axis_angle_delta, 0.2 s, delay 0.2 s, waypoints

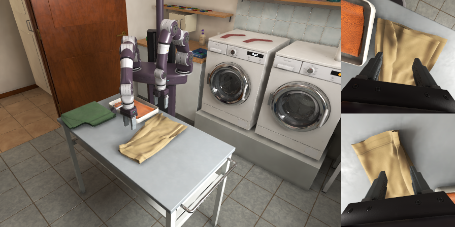R 581 -86 945, 6 3 -100, -57 -82 -6, 53. L 320 59 948, -1 1 -100, 44 90 1, 69. Base. Camera 1646 251 1727, -84 -8 -54, -11 99 2

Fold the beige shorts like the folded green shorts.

right position: 0.0 -0.4 -5.4; rotation: -0.18 0.30 0.94 9.0; gripper: 5.3
left position: -0.3 -1.5 -5.5; rotation: -0.51 -0.03 0.86 1.0; gripper: 7.8
base: 0.0 0.0 0.0
